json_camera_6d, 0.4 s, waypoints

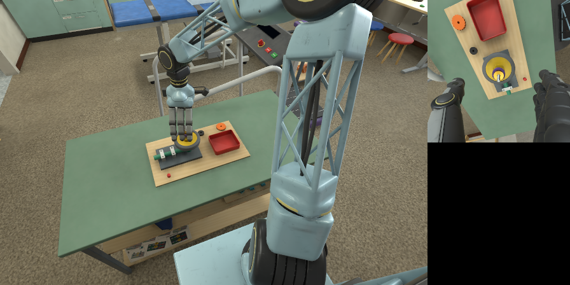R -121 -93 865, -1 64 77, -2 77 -64, 151, tips 0 -87 178, 30 92 178, 0 88 179, -30 92 178. Base. Head -20 50. Camera 1629, 0 -64 -77
{"arm": {"position": [-0.121, -0.093, 0.865], "rotation": [1.000, 0.018, -0.003, -0.016, 0.767, -0.641], "gripper": 0.151, "thumb": [0.000, -0.087, 0.178], "index": [0.030, 0.092, 0.178], "middle": [0.000, 0.088, 0.179], "ring": [-0.030, 0.092, 0.178]}, "base": [0.000, 0.000, 0.000], "head": [-0.349, 0.874]}

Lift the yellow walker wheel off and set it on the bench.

{"arm": {"position": [-0.121, -0.087, 0.873], "rotation": [1.000, 0.018, -0.003, -0.016, 0.767, -0.641], "gripper": 0.152, "thumb": [0.000, -0.088, 0.176], "index": [0.030, 0.085, 0.178], "middle": [0.000, 0.086, 0.178], "ring": [-0.030, 0.085, 0.178]}, "base": [0.000, 0.000, 0.000], "head": [-0.348, 0.874]}
